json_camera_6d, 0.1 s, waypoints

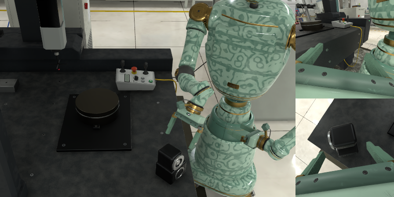R 129 160 1347, -41 90 15, -73 -42 54, 110. L 421 146 1578, -70 -37 60, 69 -15 71, 110. Camera 1093, 3 -81 -58
{"right": {"position": [0.129, 0.160, 1.347], "rotation": [-0.553, -0.111, -0.826, -0.726, -0.424, 0.542], "gripper": 0.110}, "left": {"position": [0.421, 0.146, 1.578], "rotation": [0.170, -0.915, -0.365, 0.689, -0.154, 0.708], "gripper": 0.110}}

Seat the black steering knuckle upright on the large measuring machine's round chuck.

{"right": {"position": [0.129, 0.161, 1.348], "rotation": [-0.554, -0.109, -0.825, -0.725, -0.424, 0.543], "gripper": 0.110}, "left": {"position": [0.421, 0.147, 1.579], "rotation": [0.171, -0.915, -0.365, 0.689, -0.154, 0.708], "gripper": 0.110}}
